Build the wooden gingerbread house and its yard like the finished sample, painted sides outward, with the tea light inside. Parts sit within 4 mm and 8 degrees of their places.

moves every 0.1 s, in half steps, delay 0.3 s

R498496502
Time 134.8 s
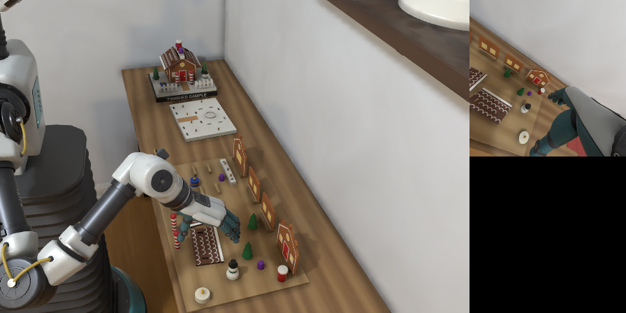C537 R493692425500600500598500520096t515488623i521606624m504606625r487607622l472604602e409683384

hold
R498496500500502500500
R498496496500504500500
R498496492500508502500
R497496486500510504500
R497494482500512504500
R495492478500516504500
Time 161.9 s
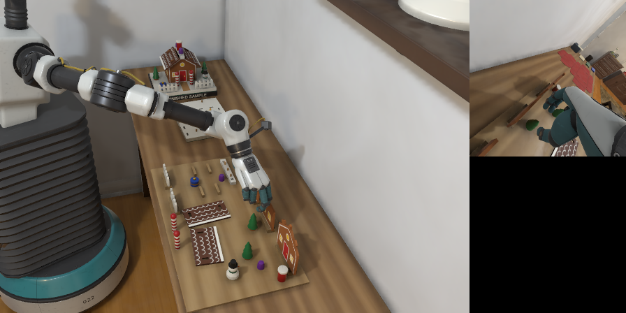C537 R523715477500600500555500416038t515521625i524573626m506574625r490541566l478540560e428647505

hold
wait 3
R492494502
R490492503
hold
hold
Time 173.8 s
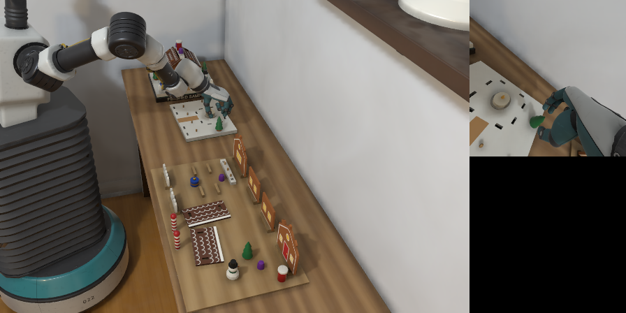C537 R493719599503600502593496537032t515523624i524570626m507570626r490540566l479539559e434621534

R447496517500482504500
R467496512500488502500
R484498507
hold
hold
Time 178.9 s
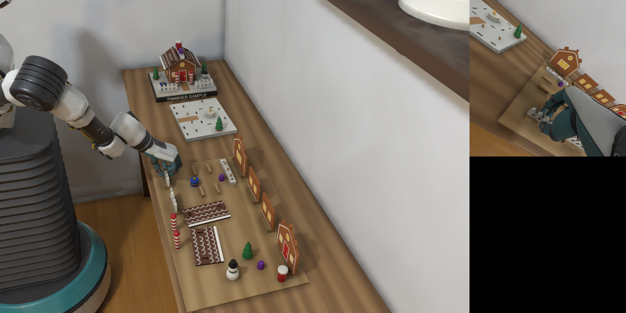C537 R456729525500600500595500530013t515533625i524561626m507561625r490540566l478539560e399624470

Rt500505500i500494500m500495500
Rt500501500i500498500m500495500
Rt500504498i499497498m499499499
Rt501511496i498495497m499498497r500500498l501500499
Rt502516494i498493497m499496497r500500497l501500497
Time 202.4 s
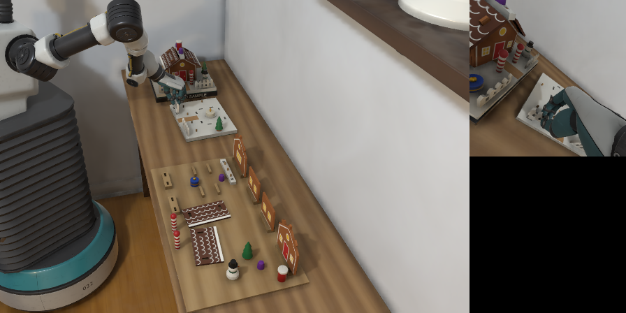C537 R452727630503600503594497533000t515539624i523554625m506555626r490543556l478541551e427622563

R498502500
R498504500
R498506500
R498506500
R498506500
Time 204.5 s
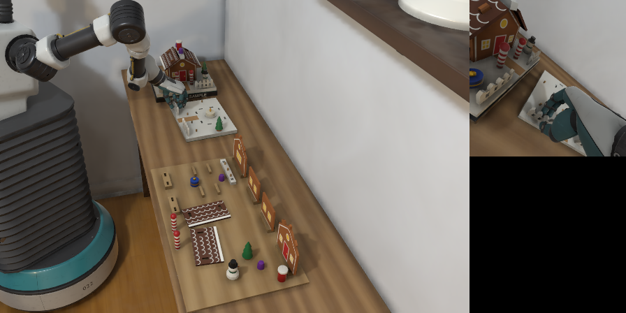C537 R452731630503600503594497533015t515532624i524562625m507562625r490540561l478539555e428624565

R503468490500508500500r500500502l501500502
R505462482500516500500t500488500i500512500m500512500r500500502l500500502
R509460474500526500500r500500502
R514466465498534500500
R518474459498538500500
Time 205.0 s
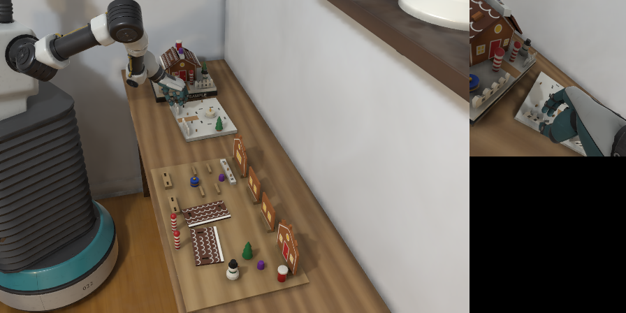C537 R453726628503600503596497528024t515528624i524566625m507567625r490540564l479539558e427622561

R519480455498540500500
R519482455500542500500
R519482455500542500500
R518482457498542500500
R521484455498542500500
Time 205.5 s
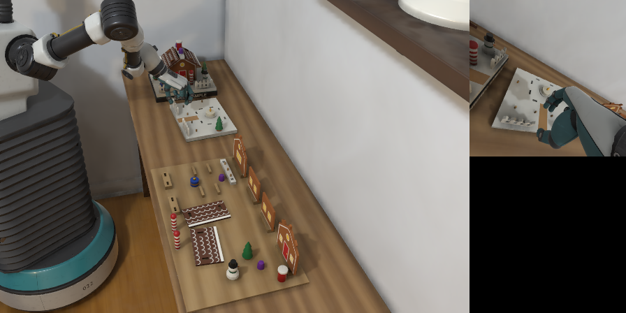C537 R457721619503600502600497500042t515519624i524575625m507576625r490540566l479539559e425619558

R519488455498542500500
R519492455500542500500
R521494455498542500500
R521496455498542500500
R518496457498542500500
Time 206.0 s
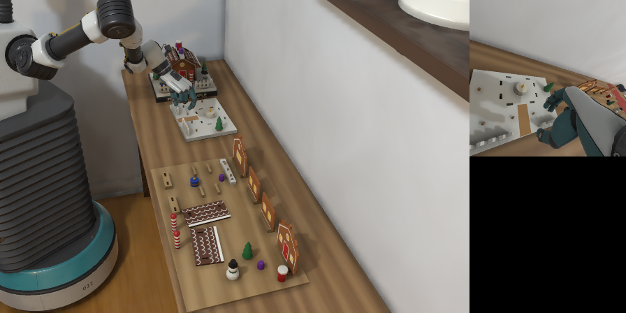C537 R462718608503600500593498464042t515518624i524575625m507576625r490540566l479539559e423617556

R519496455500542500500
R519496455500540500500
R519496453500540500500
R519498455500542500500
R519498455500542500500
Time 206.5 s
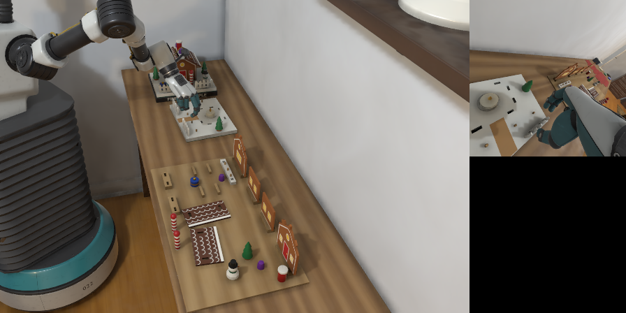C537 R468718597502600499574498433042t515518624i524575625m507576625r490540566l479539559e423617556

R519498455498542500500
R519498455498542500500
R518500457500542500500
R521500455500542500500
R521500455500540500500
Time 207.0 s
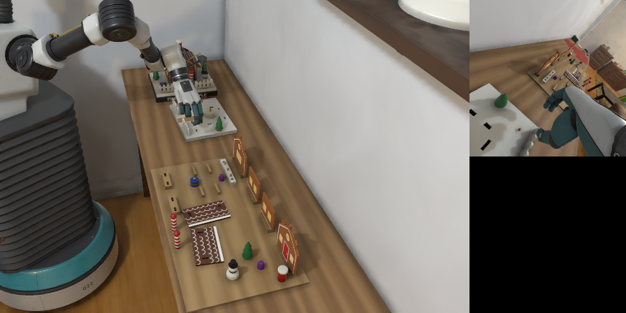C537 R473718586502600499546498411042t515518624i524575625m507576625r490540566l479539559e424619555

R519498455500540500500
R519500455500540500500
R519498455500542500500
R519500455500542500500
R519500455500542500500
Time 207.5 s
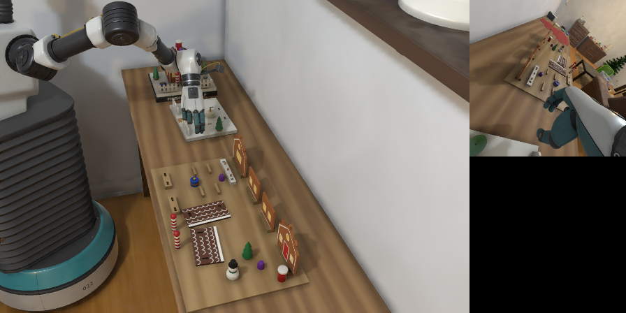C537 R478719575501600499512499401042t515518624i524575625m507576625r490540566l479539559e426622555

R519500455500542500500
R519498455500540500500
R519498453500542500500
R516498457500538500500
R514498463500534500500
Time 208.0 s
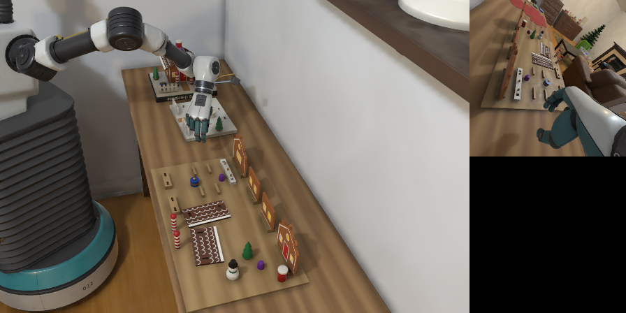C537 R484720563500600500476500403042t515518624i524575625m507576625r490540566l479539559e428626556

R510498470500528500500
R507496480500520500500
R503496488498510500500
R498496494498504498500
hold
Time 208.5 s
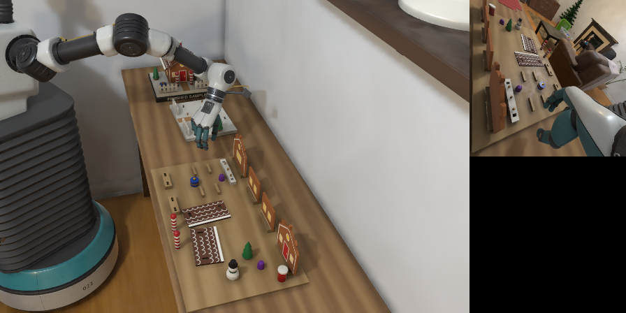C537 R488721554499600500449500414042t515518624i524575625m507576625r490540566l479539559e431632559

hold
hold
hold
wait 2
R494496500
hold
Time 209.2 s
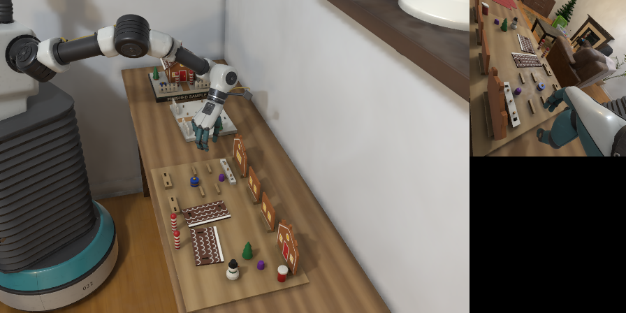C537 R489721553500600499446500416042t515518624i524575625m507576625r490540566l479539559e431633560

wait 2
B500500495
B500501481
B499501462
B498502449
B498502447
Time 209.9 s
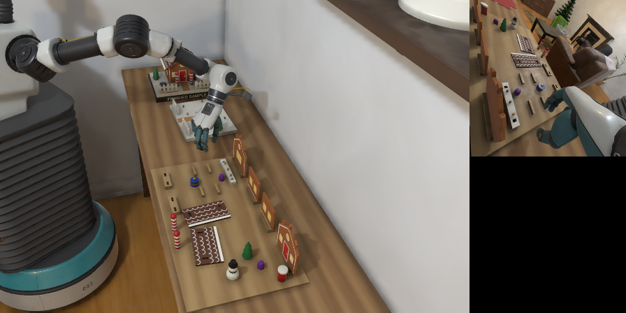C537 R488721551500600499445500416042t515518624i524575625m507576625r490540566l479539559e431633559

B499502457
B500501474
hold
hold
hold
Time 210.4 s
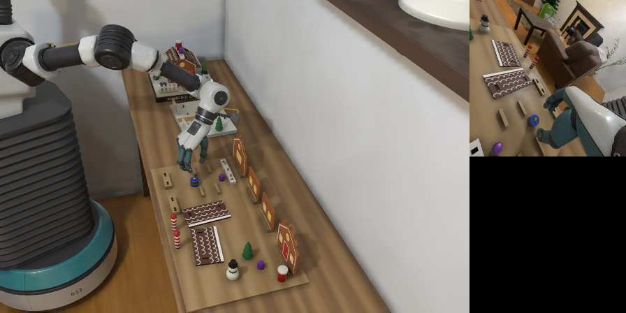C537 R478721523500600500432500426042t515518624i524575625m507576625r490540566l479539559e424633540

hold
hold
R496500502
R496508502
R498514502
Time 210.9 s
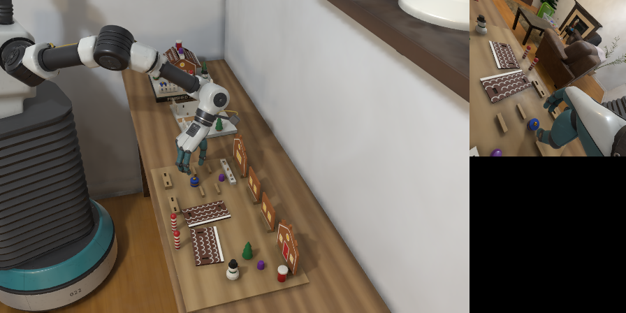C537 R478721522500600499432500427042t515518624i524575625m507576625r490540566l479539559e423633539

R496518502
R496518502
R496516500
R496510500
R496504500
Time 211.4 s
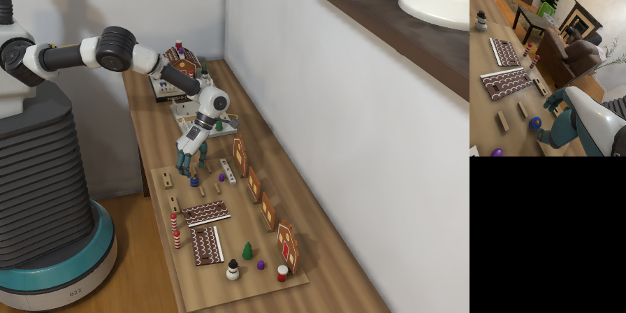C537 R478725522500600499432499427042t515518624i524575625m507576625r490540566l479539559e424634541

R496500502
hold
hold
hold
R496500500
R496508500
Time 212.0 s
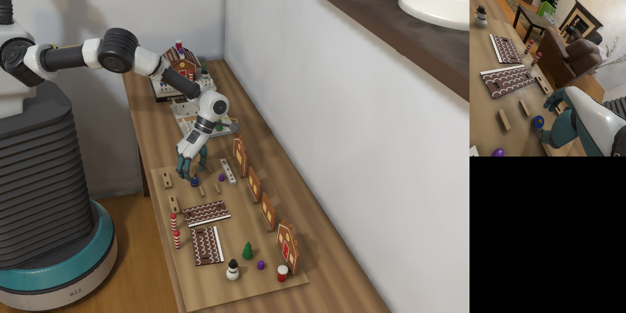C537 R478727523500600499432500427042t515518624i524575625m507576625r490540566l479539559e425636542

R498518500
R498524500500498500500t500505500i500496500m499495500
R498526502
R496524502i500495500m500495500
R494516500t500504500i500499500m500499500
R496506500t500499500
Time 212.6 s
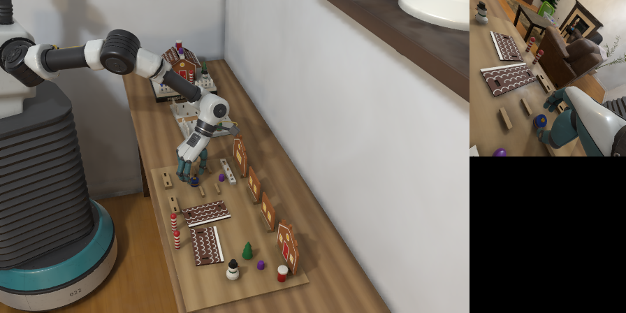C537 R478731522500600499432499427040t515519624i524574625m507574625r490540566l479539559e426638544

R496500500t500505499i500498499m500497499
Rt500499500i500499500m500499500
Rt500499500
Rt500503501i500497501m500496501
Ri500496500
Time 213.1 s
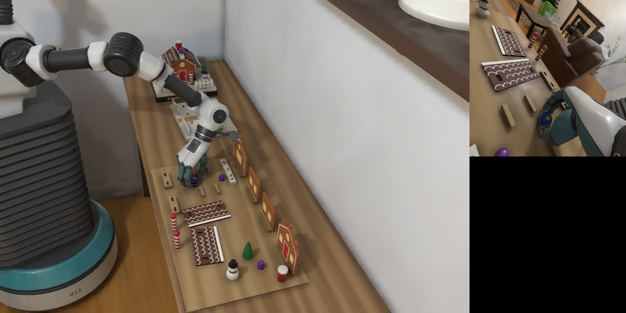C537 R478736523500600500432500426029t515525624i524570625m506569625r490540566l479539559e427640546

Rt500505500i500495500m500495500
Rt500501500i500495500m500499500
Ri500495500
Rt500505499i500499500m500497499
Rt501512497i499498499m500495498r500501498l500501499
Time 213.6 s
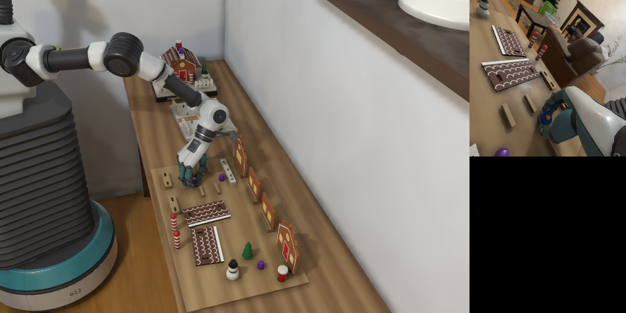C537 R478736523500600500432500426024t515527625i524566625m506566626r490540566l479539559e427640546

Rt501513497i499497499m500494498r500500497l501500497
Rt501512497i499495498m500494498l501501497
Rm500493498r500500497
Rr500500497l501500498
Rt501512497r500500497l500500498
